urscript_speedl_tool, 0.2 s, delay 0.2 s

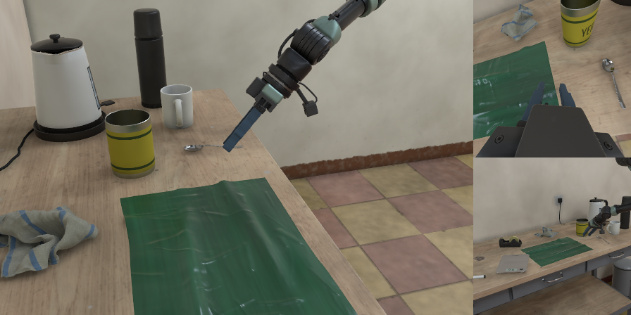R -17 404 848, -64 75 -19, 1 26 97, 30. Camera 490, 0 46 89, 100 1 0

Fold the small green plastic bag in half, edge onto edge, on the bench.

speedl(in_tool([-0.057, -0.015, 0.062, 0.19, 0.06, -0.48]), a=5)
rq_move(159)
